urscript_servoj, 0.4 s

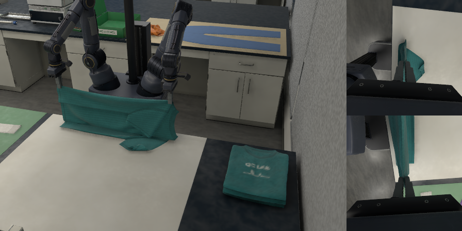R joints -84 18 -106 124 -1 53 -111, 305 -299 248, 0 0 -100, 100 1 0, 4. L joints -19 -3 -34 122 -25 59 88, 306 333 248, -1 1 -100, 100 0 -1, 4. Torso joints 573. Base. Camera 1796 743 1128, -82 -22 -53, -26 97 0
servoj([-1.4699, 0.3196, -1.8489, 2.1716, -0.0187, 0.9334, -1.9392]) # right
rq_move(245) # right
servoj([-0.3276, -0.0557, -0.5850, 2.1239, -0.4449, 1.0228, 1.5408]) # left
rq_move(245) # left
set_torso([0.573])
set_base([0.000, 0.000, 0.0000])

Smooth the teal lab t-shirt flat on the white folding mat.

servoj([-0.9116, 0.3988, -1.3104, 2.0884, 0.0596, 0.8593, -1.9680]) # right
rq_move(247) # right
servoj([-0.2733, 0.1768, -0.6141, 2.0474, -0.3158, 0.8966, 1.4398]) # left
set_base([0.000, 0.000, -0.0003])
